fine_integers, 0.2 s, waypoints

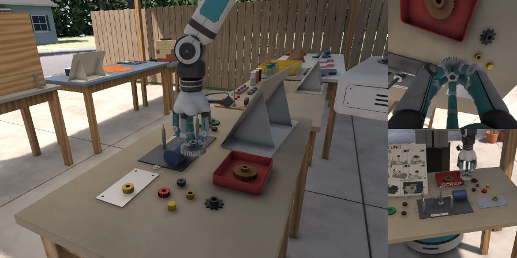R 500 259 125, 0 0 -100, 38 93 0, 20, tips 0 -18 147, 17 -5 146, 11 15 147, -10 14 147, -17 -6 147. Camera 44 775 438, 61 -70 -37, -76 -65 -3
49974,25949,12507,-6061,-30783,-33,2035,0,-1828,14661,1728,-537,14627,1116,1504,14700,-996,1442,14676,-1663,-569,14686

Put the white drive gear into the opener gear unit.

54116,22717,14092,-6078,-30828,27,593,0,-533,13967,-3,-51,13601,-82,-193,13585,22,-122,13632,214,197,13510
